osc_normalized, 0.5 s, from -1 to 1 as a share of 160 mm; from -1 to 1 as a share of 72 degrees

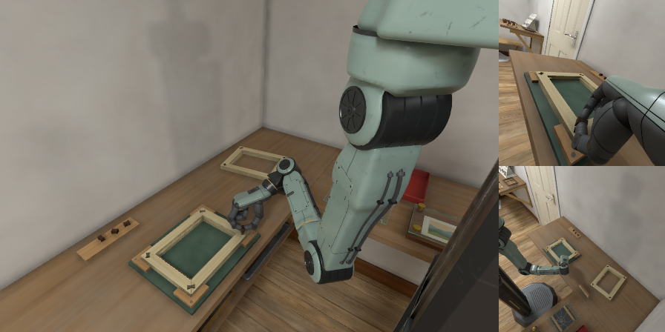R 434 -45 47, -9 39 -91, 63 73 25, 0, tips 22 42 129, 25 67 131, 8 53 79, -13 50 70. Base. Camera -25 414 720, 57 -62 -54, -73 -68 1

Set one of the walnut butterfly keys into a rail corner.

[0.003, -0.011, -0.088, 0.004, 0.013, 0.007, 1.00, 0.000, 0.000, 0.000, 0.000, 0.000, 0.000, 0.000, 0.000, 0.007, 0.000, -0.006, 0.007, 0.000, 0.000, 0.000]
